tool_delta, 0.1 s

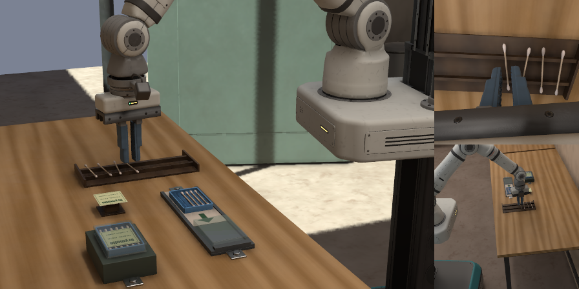R -164 451 1272, 0 100 0, -87 0 -49, 12. Camera 487, 0 32 95, 100 0 0

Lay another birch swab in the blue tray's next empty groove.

R500500505
